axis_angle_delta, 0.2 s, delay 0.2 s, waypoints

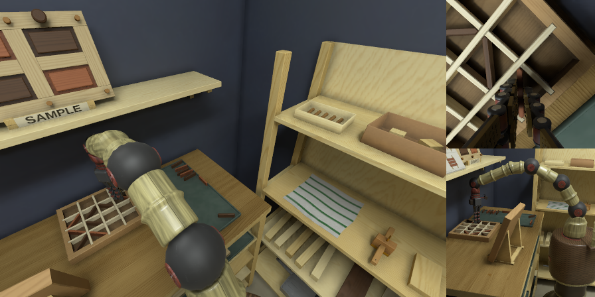R 732 -213 58, 0 0 -100, 41 -91 0, 7. Base. Camera 22 112 771, 38 -71 -59, -88 -48 1

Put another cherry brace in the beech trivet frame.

position: 0.1 0.0 -0.8; rotation: 0.53 -0.49 -0.70 0.5; gripper: 0.0
base: 0.0 -0.1 0.0
